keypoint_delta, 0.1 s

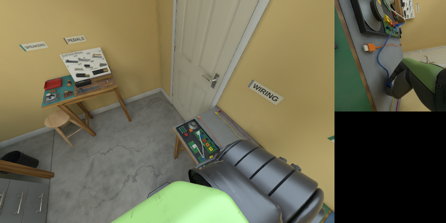R 550 822 313, 44 78 44, -70 -1 72, 5, tips 12 33 124, 15 61 125, 7 44 67, -10 41 59. Base. Head -29 52. Camera 836, 0 78 62, 100 0 0

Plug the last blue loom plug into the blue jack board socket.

R500501498495501502502501496t503499500i500501500m500500504r500499506 B500500500
